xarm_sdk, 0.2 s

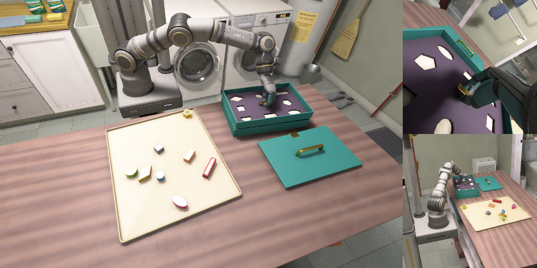R 380 494 938, 4 -1 -100, 99 -11 4, 9, tips 13 28 104, 21 50 106, 6 49 106. Base. Camera 901 40 1478, -61 21 -76, 30 95 2
arm.set_servo_cartesian([380.4, 494.1, 938.5, 177.7, 0.4, 83.6])
arm.set_gripper_position(98)
arm.move_thumb(12.6, 27.7, 104.2)
arm.move_index(20.5, 49.7, 105.7)
arm.move_middle(6.1, 49.5, 105.7)
base.move(0.0, 0.0, 0.0)

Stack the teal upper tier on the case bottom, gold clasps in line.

arm.set_servo_cartesian([380.4, 493.7, 935.1, 177.7, 0.4, 83.6])
arm.set_gripper_position(0)
arm.move_thumb(12.9, 42.3, 99.3)
arm.move_index(19.0, 43.7, 103.4)
arm.move_middle(5.2, 41.7, 102.1)
base.move(0.0, 0.1, 0.0)
